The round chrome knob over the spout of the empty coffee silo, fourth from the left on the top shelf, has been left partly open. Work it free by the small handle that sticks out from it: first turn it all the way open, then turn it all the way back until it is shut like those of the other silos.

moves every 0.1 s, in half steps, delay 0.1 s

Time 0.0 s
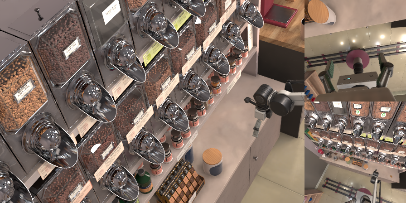C548 R574969607500600500557500582126e662853537

hold
B500503500
B500512500
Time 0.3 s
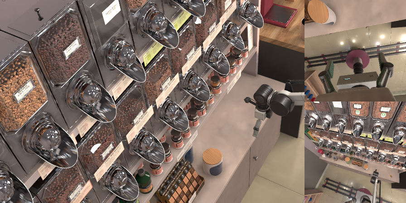C548 R574969607500600500557500582126e662853537

B500523500
B500535500
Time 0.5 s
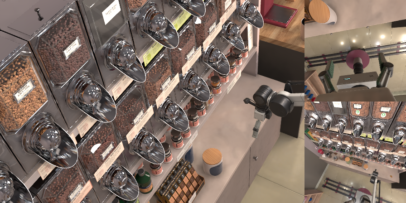C548 R571969603500600500557500582126e660853533

B500545500
B500554500
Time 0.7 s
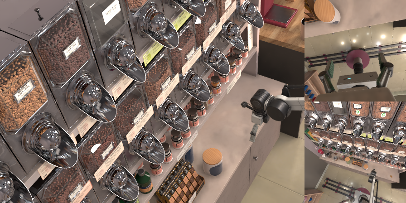C548 R566969596500600500557500582126e654853525

B500560500
B499564500
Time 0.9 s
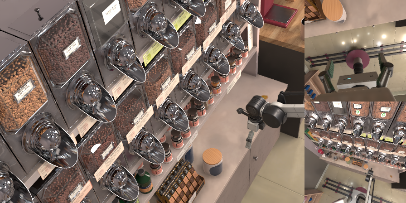C548 R561969588500600500557500582126e651853520

B499565500
B500565499
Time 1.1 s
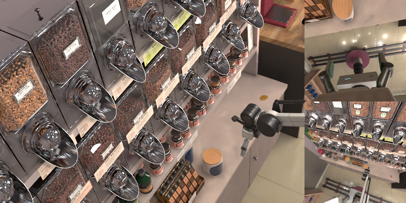C548 R553969576500600500557500582126e643853509

B500563499
B500559500
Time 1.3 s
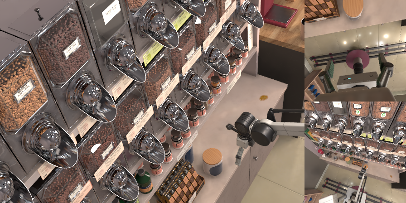C548 R543969562500600500557500582126e631853491

B500552500
B500544500
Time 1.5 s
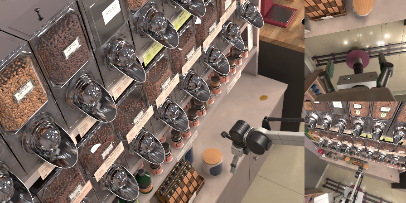C548 R538969554500600500557500582126e628853486

B500534500
B500524500
